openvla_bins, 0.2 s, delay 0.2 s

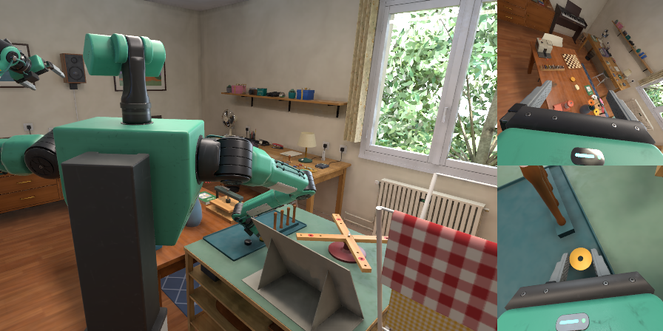R 75 356 1492, 54 66 52, 47 27 -84, 43. L -787 -331 1172, 3 16 99, 91 -42 4, 110. Base. Camera 786, 3 -96 -29

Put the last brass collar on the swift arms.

129 120 125 128 128 127 77 128 128 128 128 128 128 255 128 128 128
